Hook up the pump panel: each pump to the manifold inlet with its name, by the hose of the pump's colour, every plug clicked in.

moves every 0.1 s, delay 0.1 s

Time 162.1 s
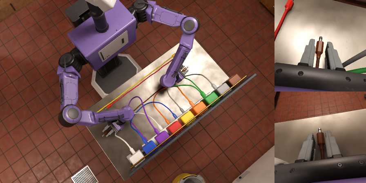C578 R448832252437557447436500576026e417749271 L578832359563557552564500423027e568750393

hold
hold
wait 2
R498492503 L498491503
R494483507 L494483508
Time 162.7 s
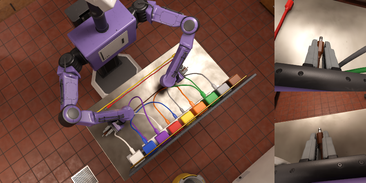C578 R448832252437557447436500576015e417749271 L578832359563557552564500423016e568750393

R486474518 L486474519
R477470531 L477470530
R473470542500500500500 L472470540
R475471549500499500500 L472472544500501500500
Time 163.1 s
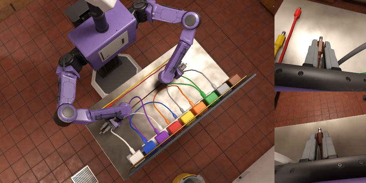C578 R444825258438557447435500576015e413744272 L573825364563558552563500422016e568745397

R493468548500496501500 L484468538501503500500
R513462545500493501500 L500463528501505500500
R532456541500491501500 L514456519501507500500
R542453540500490501500 L521453513500508500500
